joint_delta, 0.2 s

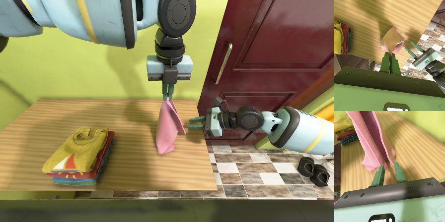R joints 92 59 -84 118 95 -29 -26, 474 -107 90, 26 80 -55, 95 -31 0, 28. L joints 146 9 -104 88 120 -86 78, 465 -2 258, 0 4 -100, 9 -100 -4, 4. Torso joints 419. Base. Head 0 48. Camera 186 0 495, 67 0 -74, 0 -100 0

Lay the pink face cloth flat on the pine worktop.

R498488499487498501499500 L500501500500500501500499 B500500500 E500499
